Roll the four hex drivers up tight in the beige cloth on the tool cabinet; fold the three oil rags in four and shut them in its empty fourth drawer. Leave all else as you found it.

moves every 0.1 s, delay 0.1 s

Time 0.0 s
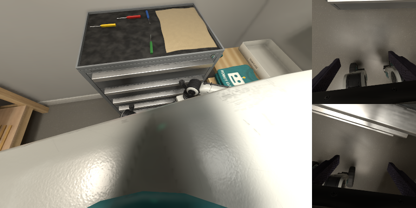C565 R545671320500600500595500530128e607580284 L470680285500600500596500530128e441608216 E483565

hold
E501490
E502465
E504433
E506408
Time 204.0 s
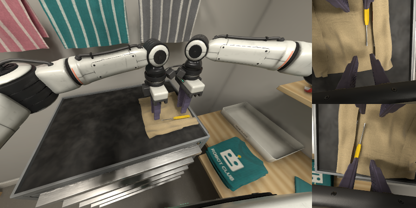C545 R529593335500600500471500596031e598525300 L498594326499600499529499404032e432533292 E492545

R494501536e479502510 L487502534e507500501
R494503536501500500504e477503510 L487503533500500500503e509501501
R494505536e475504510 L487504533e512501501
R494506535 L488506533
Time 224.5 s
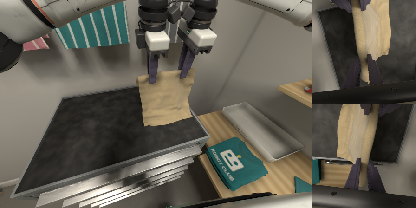C545 R525555350494598521471478593017e590510299 L495555341494598520528521407017e439508287 E492545

R496497513 L496497513502500501500
R498499506 L498499505
R499499501501500500500
L500500500
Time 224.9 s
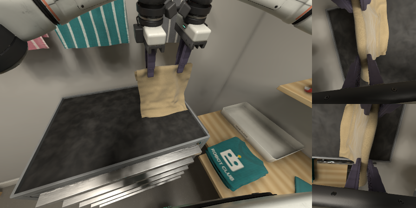C545 R523554354493597523471476593017e588509300 L493554346493597523528524407017e440508287 E492545

hold
hold
R500500500
hold
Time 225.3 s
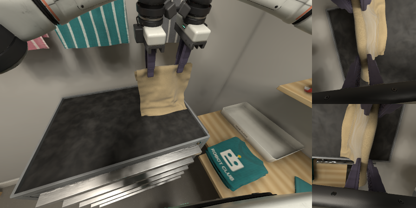C545 R523554354494597523471476593017e588509300 L493554346493597523528524407017e440508287 E492545

R500499501 L500500500
R499497502502500501500 L499498502501500501500
R498494505504500502500 L498494505503500501500
R496489509506500502500 L497489509506501502500
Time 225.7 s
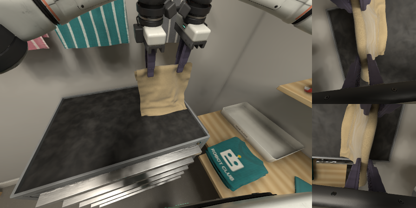C545 R523553355493596525471474592017e589509299 L493553346492597524528525407017e440507287 E492545

R495485512508500502500 L495486512509500503500
R494484513510500503500e502494497 L494485514510500503500
R494485514510500503500e504495496 L494485515510500503500
R495486515510500503500e503496497 L494486515509500503500
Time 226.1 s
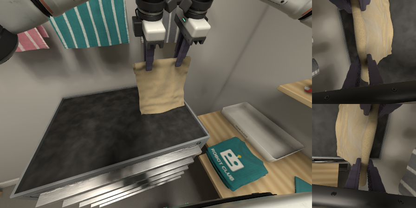C545 R521547360489592537473461588017e590507298 L491547352489593536527538411017e439504285 E492545

R495486515509500503500 L495486515509500503500
R495486516509500503500 L495487516510500503500
R495487515509500503500 L496488515509500502500
R497491511507500502500 L497491511506500502500
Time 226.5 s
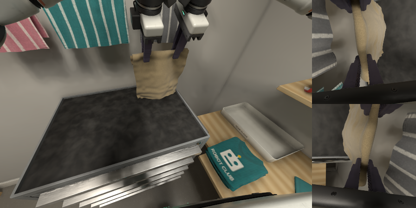C545 R519541367486586549474449582017e590507298 L488542359485586549525551418017e439502284 E492545

R498494506504500502500 L498495507504500501500
hold
hold
R500500500
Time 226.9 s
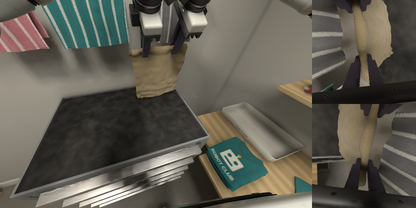C545 R518539370484583554476444579017e591507298 L488540361484583553524556421017e438502284 E492545

R500501500 L500501499
R501503498499500500500 L500504497499500500500
R501507495498500499500 L501508495498500500500
R502513490497500499500 L502514491497500500500
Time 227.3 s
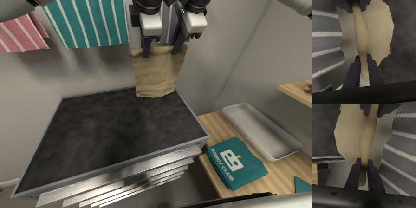C545 R518540369484583553475445580017e591507298 L488541360484584553524555420017e438502284 E492545

R503518486496500499500 L502518487496500499500e494503501
R503519485496500499500 L503519485495500499500
R504518484495500499500 L504518484494500499500
R505518483494500499500 L505518483494500499500
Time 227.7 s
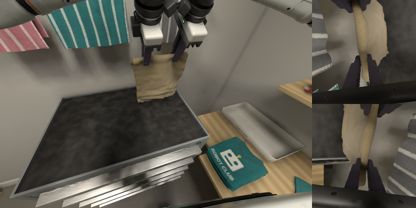C545 R519548363486586549475449582017e594510298 L489548355485587547525550417017e435504285 E492545

R505518483494500498500e505501498 L505518483495500498500
R505516483495500498500 L505517482495500498500
R505515482495500499500 L505516482494500499500
R506517482494500499500 L506516481494500499500
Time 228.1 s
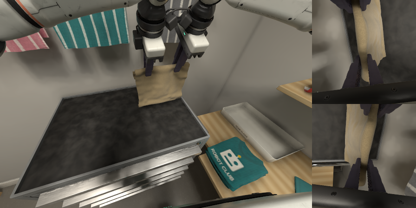C545 R521555357488590542474456586017e596511297 L491555348488590542526543414017e434506286 E492545

R506516482494500498500 L506516482494500499500
R505516481494500498500 L505516482494500498500
R505516481495500498500 L505516481495500498500
R506516482495500499500 L506516481495500498500e497504501
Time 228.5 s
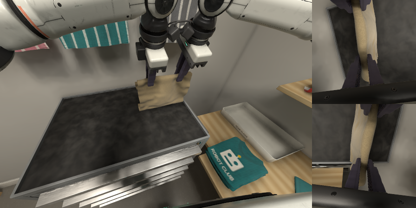C545 R524563348490594534473465589017e599514296 L494563339490594533527534410017e432510287 E492545

R507516482494500499500 L506516482494500499500
R506517482494500498500 L505517483494500499500
R505518483495500498500 L505518482495500498500
R505518483495500499500e505503498 L505517482495500498500
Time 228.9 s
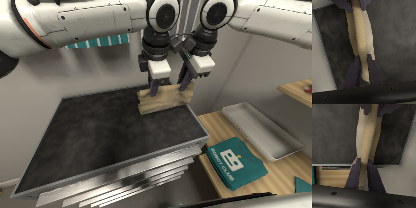C545 R527570340493596526472473592017e601516296 L496570331492596525528526408017e431513288 E492545

R505517482495500499500 L505517482495500499500
R506518482495500498500 L506518482495500499500
R506519483495500498500 L506519482495500498500
R505519483495500499500 L505519483495500498500
